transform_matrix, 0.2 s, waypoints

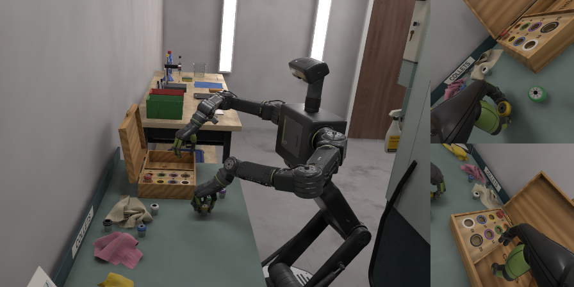R 528 -159 139, 1 0 -100, 95 30 1, 46, tips 15 16 124, 24 77 126, 7 78 126, -10 40 66, -21 39 59. L 521 139 28, 1 0 -100, -94 34 -1, 22, tips 15 -24 124, 23 -63 125, 7 -60 125, -10 -42 56, -22 -41 51. Base. Camera 914 1401 792, -30 -89 -35, -95 29 7
right matrix: -0.300 0.954 0.011 0.528 0.954 0.300 0.001 -0.159 -0.002 0.011 -1.000 0.139; gripper: 0.046; thumb: 0.015 0.016 0.124; index: 0.024 0.077 0.126; middle: 0.007 0.078 0.126; ring: -0.010 0.040 0.066; little: -0.021 0.039 0.059
left matrix: -0.345 -0.939 0.008 0.521 -0.939 0.345 -0.001 0.139 -0.002 -0.008 -1.000 0.028; gripper: 0.022; thumb: 0.015 -0.024 0.124; index: 0.023 -0.063 0.125; middle: 0.007 -0.060 0.125; ring: -0.010 -0.042 0.056; little: -0.022 -0.041 0.051
base: 0.000 0.000 0.000

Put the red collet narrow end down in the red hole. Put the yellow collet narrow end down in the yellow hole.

right matrix: -0.383 0.924 0.002 0.480 0.924 0.383 0.000 -0.164 0.000 0.001 -1.000 0.136; gripper: 0.047; little: -0.021 0.040 0.059
left matrix: -0.345 -0.939 0.008 0.521 -0.939 0.345 0.001 0.139 -0.004 -0.008 -1.000 0.028; gripper: 0.008; thumb: 0.016 -0.036 0.121; index: 0.022 -0.055 0.123; middle: 0.007 -0.057 0.124; ring: -0.010 -0.043 0.056; little: -0.021 -0.041 0.051
